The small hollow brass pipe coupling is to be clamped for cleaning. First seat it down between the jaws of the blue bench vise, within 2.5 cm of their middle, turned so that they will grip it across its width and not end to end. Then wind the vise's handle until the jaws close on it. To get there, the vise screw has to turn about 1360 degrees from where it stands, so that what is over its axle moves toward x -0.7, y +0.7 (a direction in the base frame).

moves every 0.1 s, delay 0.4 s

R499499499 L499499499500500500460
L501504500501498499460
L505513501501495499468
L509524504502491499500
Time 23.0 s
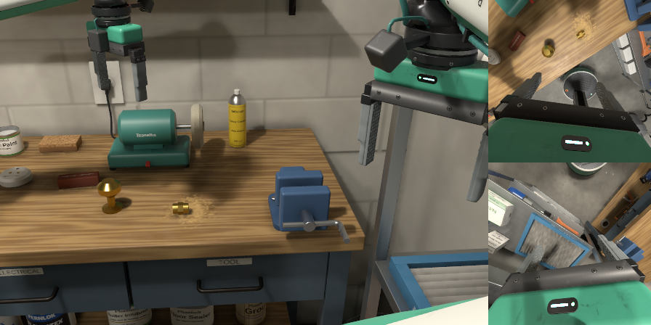C527 R543561361500600500425500567110e539520269 L437571465500600500575500434110e347537455

L514534506504487498500
L516542507505485497500
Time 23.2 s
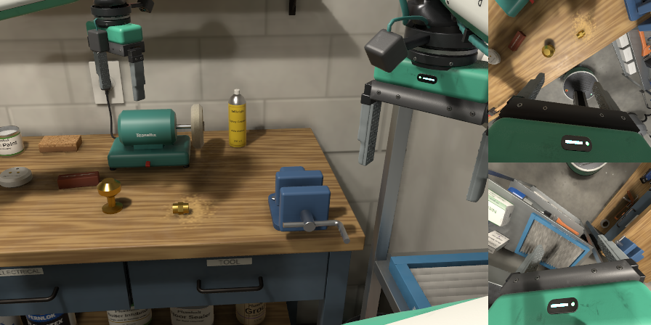C527 R543561361500600500425500567110e539520269 L438571465500600501575500434087e347537455

L518547508505483497500e513516504
L519549509505482497500e516514503
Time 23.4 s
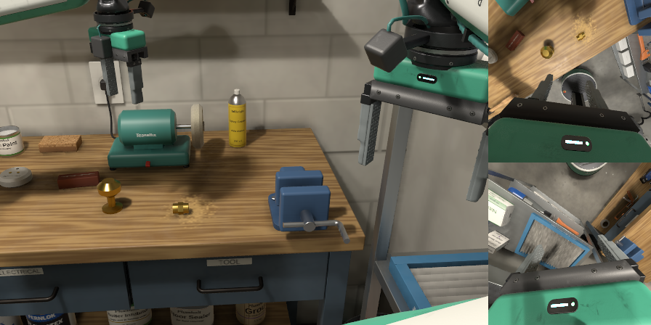C527 R543560361500600500425500567110e539520269 L439575466501600502578500438066e347538456

L519549509506481497500
L518549509506481497500
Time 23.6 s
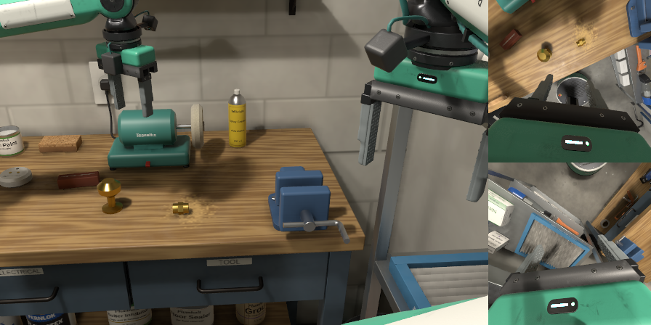C527 R543561361500600500426500567110e539520269 L443584467502600505585501447066e349541456

L518549509506482498500
L517545508506483499500e526515500
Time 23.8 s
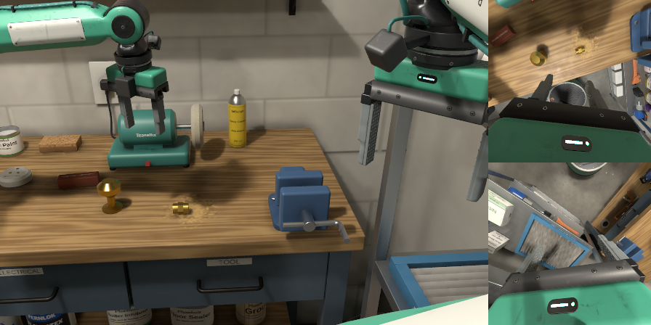C527 R543560361500600500426500567110e539520269 L447595470503600509591501458066e351545457

L515538507506485499500
L512528506505488499500
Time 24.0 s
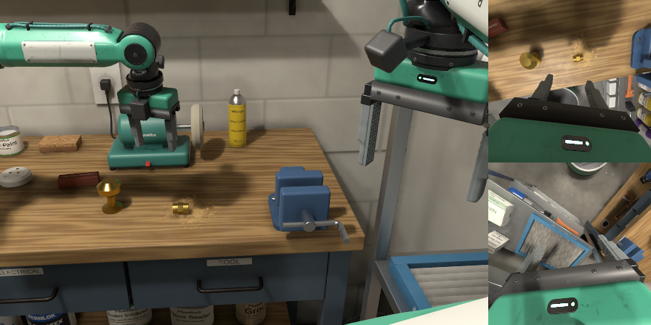C527 R543561361500600500426500567110e539520269 L451606472503599514596501472066e355548458

L508519504503492499500
L504509502
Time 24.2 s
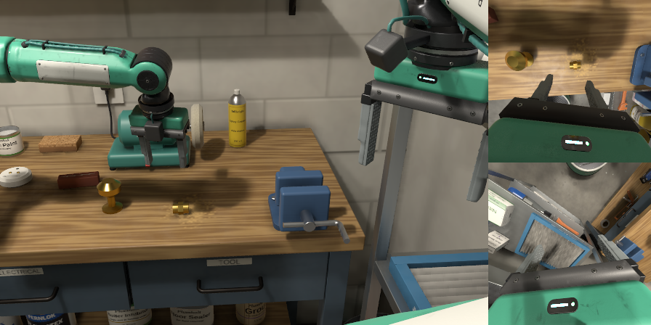C527 R543561361500600500426500567110e539520269 L455617474502598518599501485066e360553458

L501503500501499500500
hold
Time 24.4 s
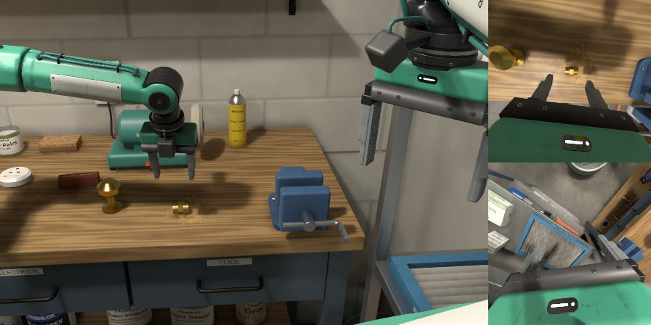C527 R543561361500600500426500567110e539521269 L459626476500597523600501498066e367556458

hold
hold
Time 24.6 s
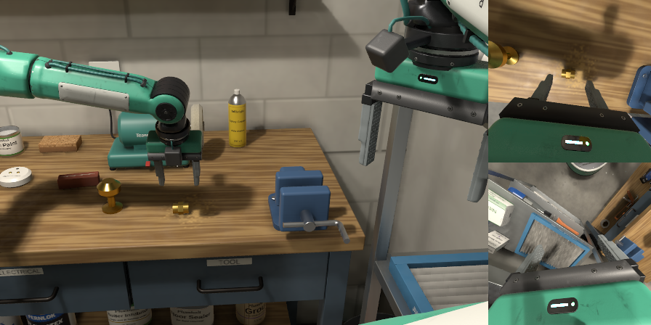C527 R543561361500600500426500567110e539520269 L460628476500597524600500501066e368557458

hold
hold
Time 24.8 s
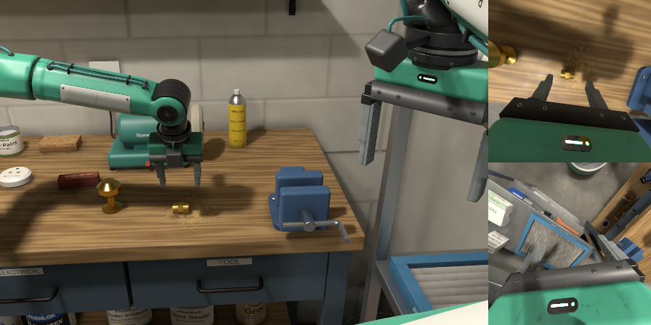C527 R543561361500600500426500567110e539521269 L461629476499597524600500501066e369558458

L498498500
hold
L498498499
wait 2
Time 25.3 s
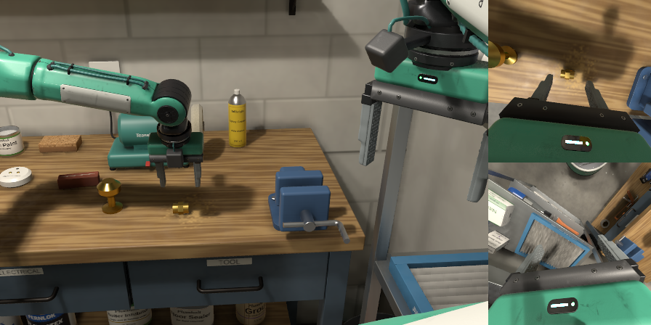C527 R543561361500600500426500567110e539521269 L461629476499597524600500501066e369558458

L498510500500498500500
L498522500500496499500
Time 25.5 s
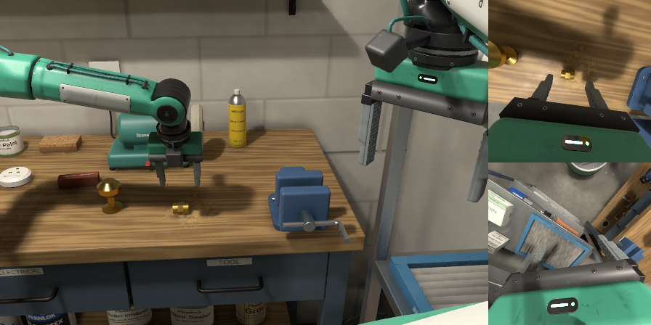C527 R543561361500600500426500567110e539521269 L460628476499597524600500501066e369558458

L498529500500496499500
L498530500500497500500
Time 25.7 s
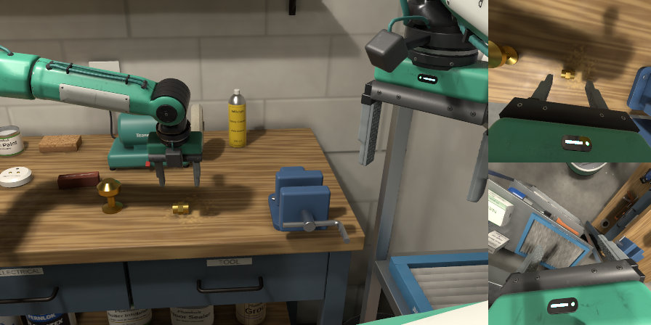C527 R543561361500600500426500567110e539521269 L460628476499597524600500501066e369558458

L498527500e507511499
L499520499
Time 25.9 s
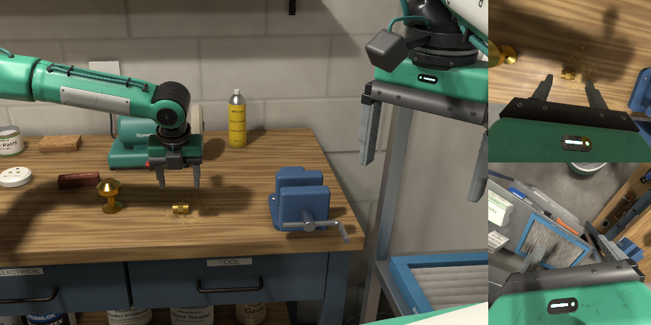C527 R543561361500600500426500567110e539521269 L460631476499597524600500503066e369559458

L499509499
hold
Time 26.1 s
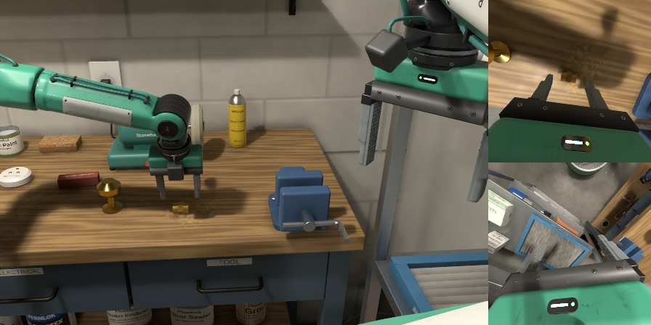C527 R543561361500600500426500567110e539521269 L460638477499597524600500506066e369562458

hold
L499499499500500500461
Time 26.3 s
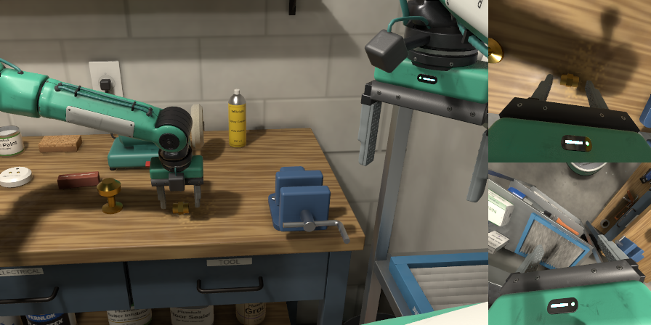C527 R543561361500600500426500567110e539521269 L460644477498597524600500507066e370565458

hold
hold
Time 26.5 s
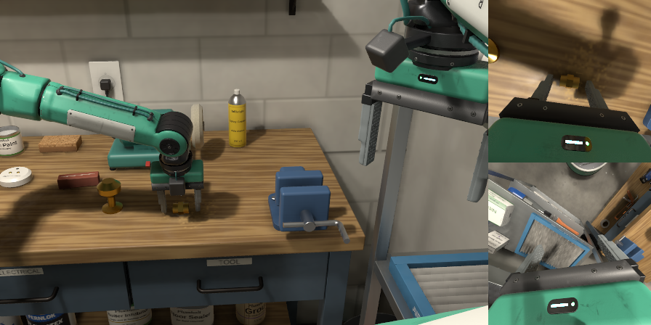C527 R543561361500600500426500567110e539521269 L460645477498597524600500507066e371566458

hold
L499499500
hold
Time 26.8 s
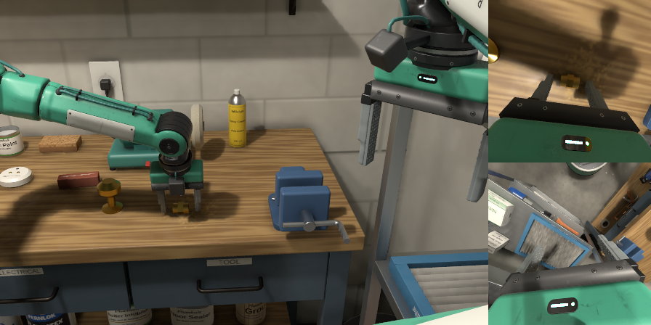C527 R543561361500600500426500567110e539521269 L460645477498597524600500507065e371566458

L499498499
L501489499
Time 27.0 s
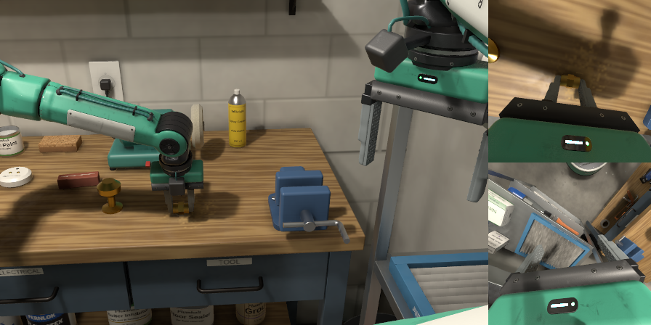C527 R543561361500600500426500567110e539521269 L460645477498597524600500507035e371566458

L504477498500499499500
L507463497
L509454496500500499500e507479498
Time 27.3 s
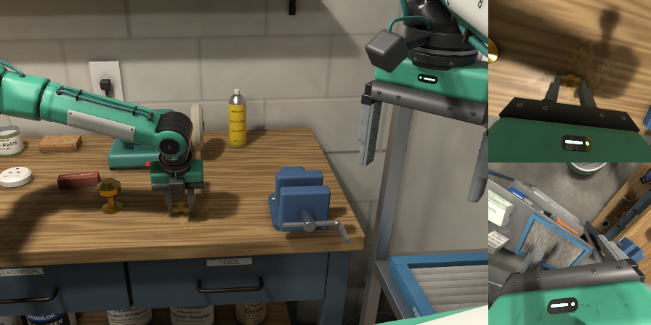C527 R543561361500600500426500567110e539521269 L460645477498597524600500507035e371566458

L515451495
L522453493
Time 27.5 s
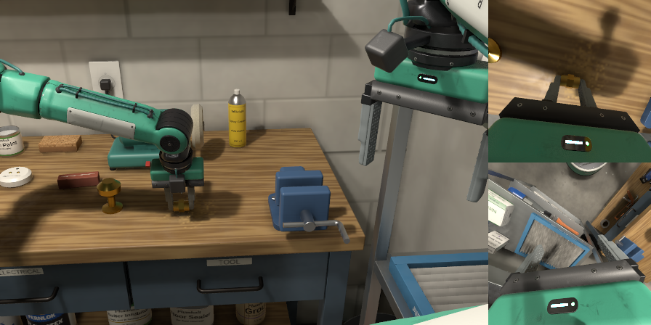C527 R543561361500600500426500567110e539521269 L461642477498597524600500507035e371565458

L531459491500500498500
L538467489500500497500
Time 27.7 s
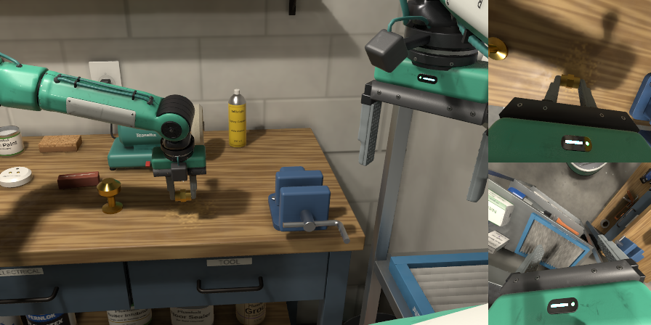C527 R543561361500600500426500567110e539521269 L462634476499597524600499508035e371562458

L543475487501500497500e539492488
L546481486501500497500e543494485
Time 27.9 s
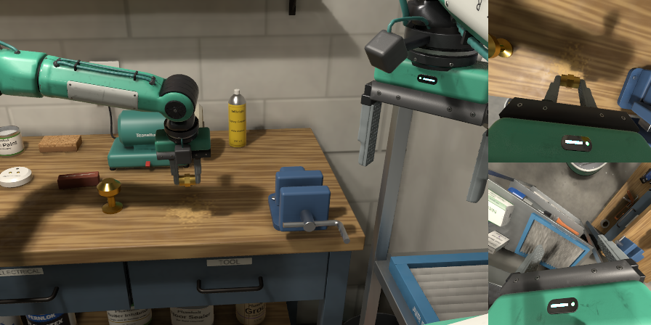C527 R543561361500600500426500567110e539522269 L466623475500597524600498507035e373557457

L548487486501500497500e546497481
L549490485500501497500e546502478
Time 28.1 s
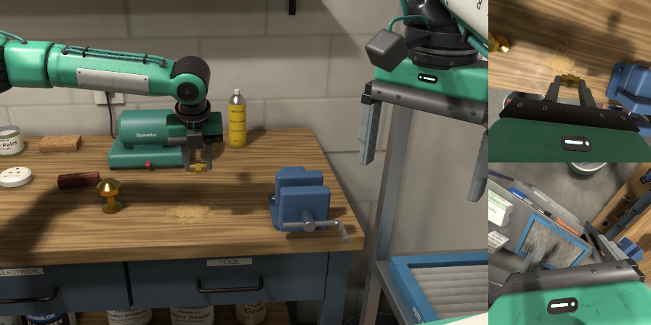C527 R543561361500600500426500567110e539522269 L476614472502597524600496507035e382553455

L550493485500501497500e548503474
L549497486501500497500
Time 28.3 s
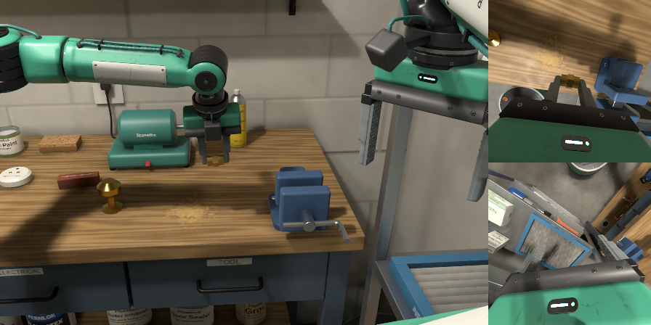C527 R543560361500600500425500567110e539521269 L484610470503597524600495507035e386551453

L546500486
L542501487501500498500
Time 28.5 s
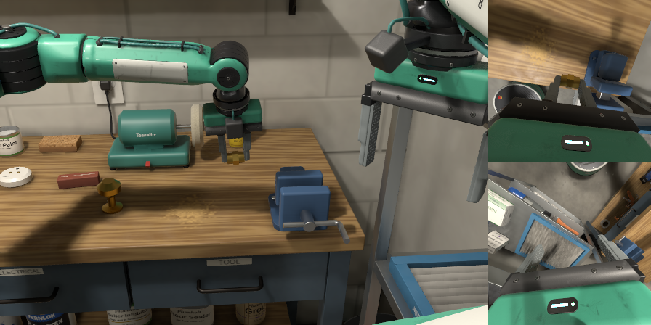C527 R543561361500600500426500567110e539521269 L495608467505597524599493507035e396550449

L532501490
L519500494
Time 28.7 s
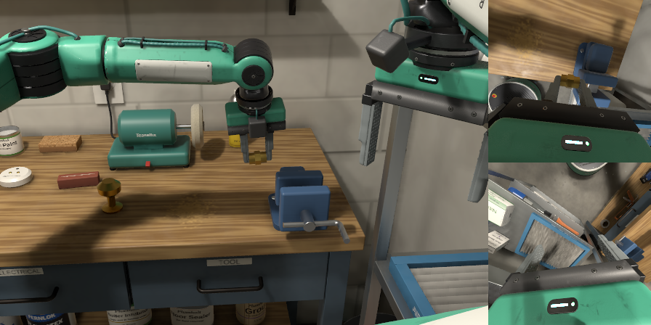C527 R543561361500600500426500567110e539521269 L506607464506597524599492507035e406551444

L507499498
L500499500
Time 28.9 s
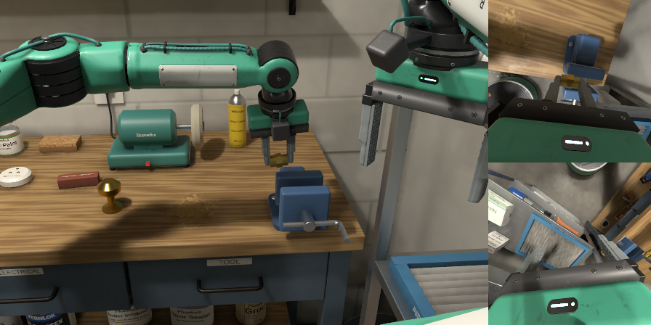C527 R543561361500600500426500567110e539521269 L517607461507597524599491507035e417552437

hold
hold
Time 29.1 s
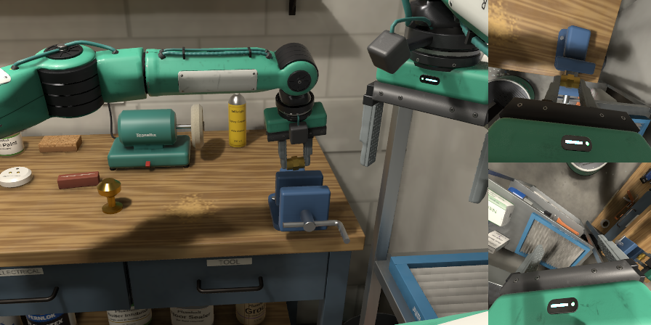C527 R544561361500600500426500567110e539521269 L523607459508597525599490507035e425554430

hold
hold
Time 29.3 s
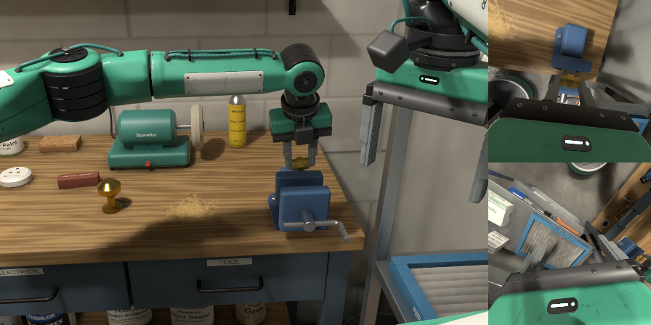C527 R543561361500600500426500567110e539521269 L525607459508596525599490507035e427555428

hold
L497499500
hold
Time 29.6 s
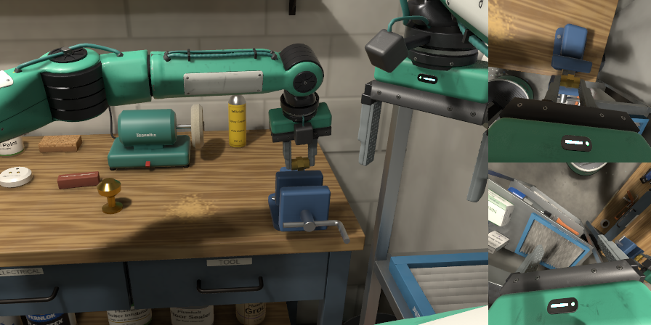C527 R543561361500600500425500567110e539521269 L525607459508596525599489507035e427555428

hold
hold
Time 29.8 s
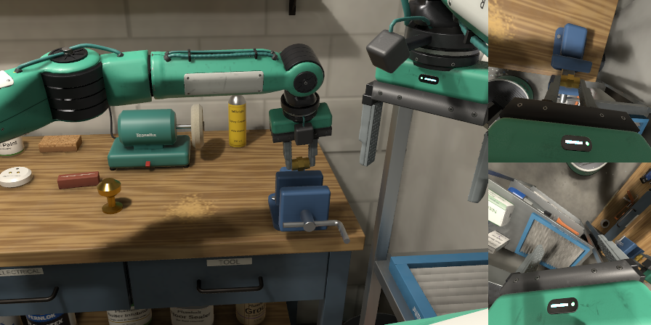C527 R543561361500600500426500567110e539521269 L525607459508596525599490507035e428555428

L498506499
L498513500500501499500
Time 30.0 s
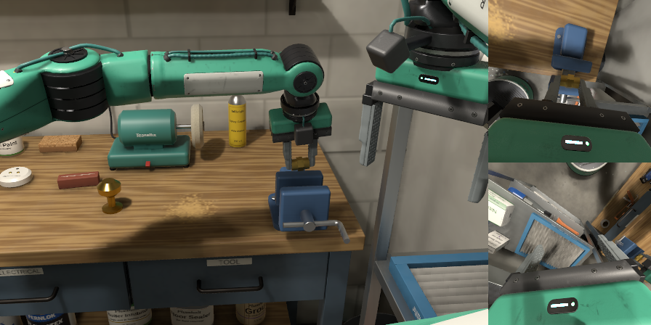C527 R543561361500600500426500567110e539521269 L525608459508596525599490507035e427555428

L498517500
L498517500
L498518499e505509496
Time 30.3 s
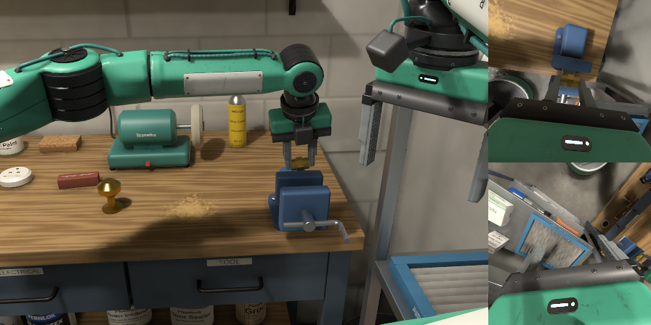C527 R543561361500600500426500567110e539521269 L525608459508596525599490507035e427555428

L498517499
L498513499
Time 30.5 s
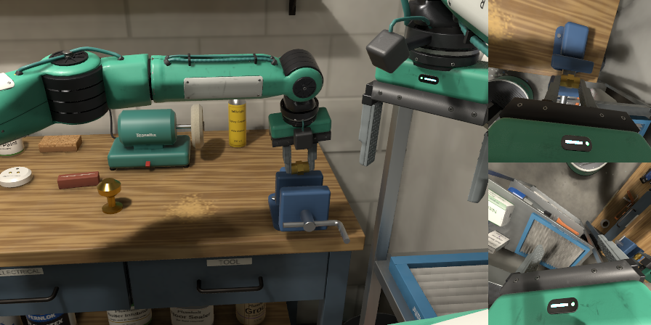C527 R543561361500600500426500567110e539521269 L525611459509596525599489507035e427557428

L498510500
L498508500
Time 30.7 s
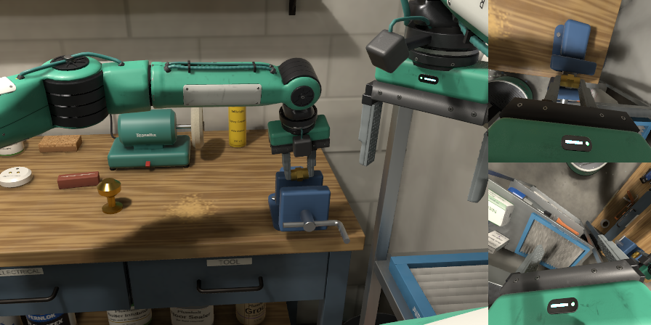C527 R543561361500600500426500567110e539521269 L525615459509596525599489506035e427559429

L498506499
L498503499
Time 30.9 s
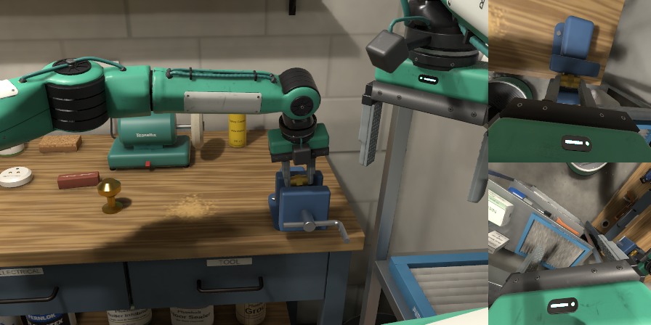C527 R543561361500600500426500567110e539521269 L525619459509596525599489506035e427560429

hold
hold
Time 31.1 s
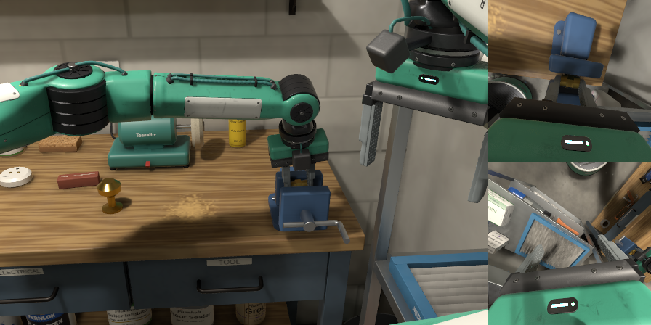C527 R543561361500600500426500567110e539521269 L525621459509596525599489506035e427561429

L498499500500500500500
hold
